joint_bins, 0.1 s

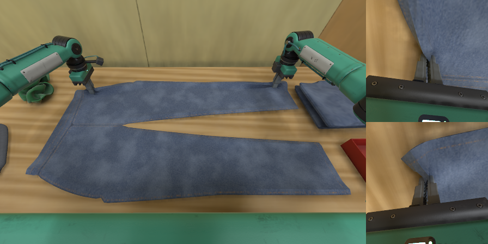R joints 80 40 -81 50 -98 87 -80, 758 -449 827, 0 0 -100, -100 1 0, 4. L joints 79 46 -82 65 83 -87 -71, 717 429 826, -1 0 -100, -100 0 1, 4. Torso joints 554. Base. Head 0 52. Camera 132 0 1337, 61 0 -79, 0 -100 0

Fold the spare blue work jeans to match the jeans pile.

130 129 128 129 128 130 128 0 129 128 128 129 128 126 128 13 128 128 128 128 128 128
